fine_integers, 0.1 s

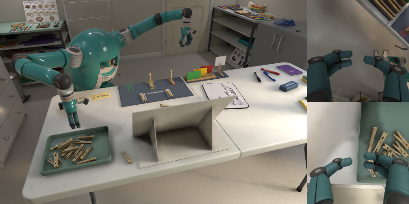R 467 -516 814, 0 0 -100, 83 -56 0, 24, tips 0 -21 130, 12 20 131, -12 20 131. L 509 461 916, 1 0 -100, -12 -99 0, 24, tips 0 21 129, 12 -20 130, -12 -20 131. Base. Camera 1235 -885 1451, -51 65 -57, 80 60 -3
46701,-51644,81399,-27719,-14744,-26,2405,0,-2096,12981,1151,2033,13103,-1152,2005,13103,50922,46073,91633,-31336,1904,-105,2380,0,2102,12924,1152,-1951,13035,-1151,-2025,13095,0,0,0

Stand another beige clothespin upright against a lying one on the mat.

50468,-55487,81083,-27664,-14874,-21,2407,0,-2139,12983,1151,2040,13095,-1152,2014,13096,50971,46054,91609,-31334,1903,-95,2332,0,2095,12926,1151,-1961,13027,-1151,-1991,13083,6,-32,4
